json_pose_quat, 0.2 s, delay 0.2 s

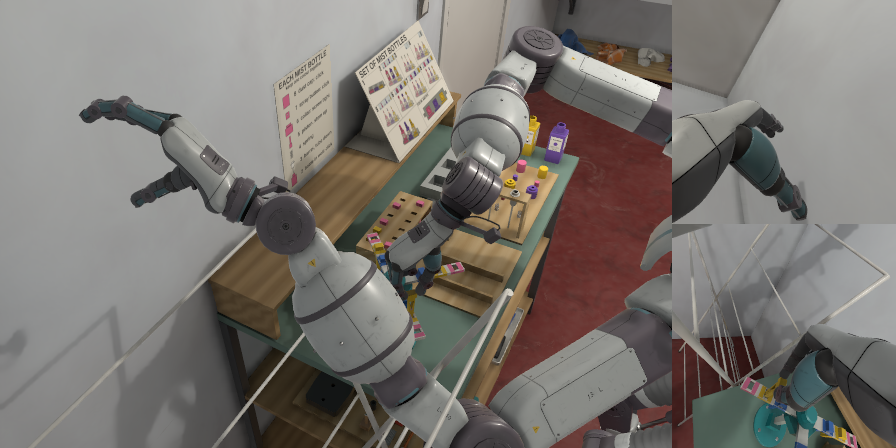R 555 336 283, -1 -1 -100, 70 72 -1, 6, tips 22 39 153, 24 75 155, 9 56 79. L 866 667 702, 91 37 -18, -20 0 -98, 119, tips 21 14 152, 30 -130 154, 6 -130 154. Camera 232 1080 1158, 42 -63 -65, -85 -53 -4
{"right": {"position": [0.555, 0.336, 0.283], "rotation": [0.001, -0.375, -0.927, 0.007], "gripper": 0.006, "thumb": [0.022, 0.039, 0.153], "index": [0.024, 0.075, 0.155], "middle": [0.009, 0.056, 0.079]}, "left": {"position": [0.866, 0.667, 0.702], "rotation": [0.544, -0.623, 0.451, -0.336], "gripper": 0.119, "thumb": [0.021, 0.014, 0.152], "index": [0.030, -0.130, 0.154], "middle": [0.006, -0.130, 0.154]}}

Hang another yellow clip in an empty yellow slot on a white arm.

{"right": {"position": [0.555, 0.335, 0.239], "gripper": 0.000, "thumb": [0.023, 0.050, 0.150], "index": [0.026, 0.064, 0.152]}}
